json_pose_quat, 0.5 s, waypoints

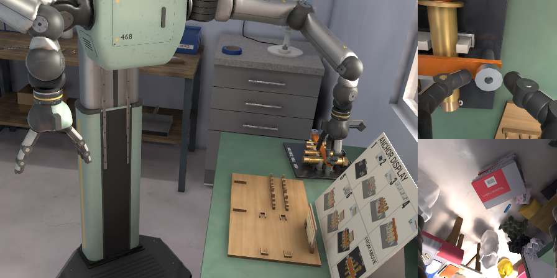R 381 -358 248, 0 0 -100, 0 100 0, 126, tips 0 -75 145, 23 74 147, 0 74 147, -23 74 147. L 470 542 81, 0 0 -100, 84 -54 0, 32, tips 0 26 145, 23 -80 145, 0 -24 147, -23 -77 145. Camera 1330 -633 788, -72 54 -44, 57 82 8
{"right": {"position": [0.381, -0.358, 0.248], "rotation": [0.001, 0.000, -1.000, 0.000], "gripper": 0.126, "thumb": [0.000, -0.075, 0.145], "index": [0.023, 0.074, 0.147], "middle": [0.000, 0.074, 0.147], "ring": [-0.023, 0.074, 0.147]}, "left": {"position": [0.470, 0.542, 0.081], "rotation": [0.000, 0.878, 0.478, 0.000], "gripper": 0.032, "thumb": [0.000, 0.026, 0.145], "index": [0.023, -0.080, 0.145], "middle": [0.000, -0.024, 0.147], "ring": [-0.023, -0.077, 0.145]}}

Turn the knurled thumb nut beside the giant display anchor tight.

{"left": {"position": [0.469, 0.542, 0.081], "rotation": [0.000, 0.508, 0.862, -0.001], "gripper": 0.033, "index": [0.023, -0.100, 0.131], "middle": [0.000, -0.025, 0.147], "ring": [-0.023, -0.100, 0.131]}}
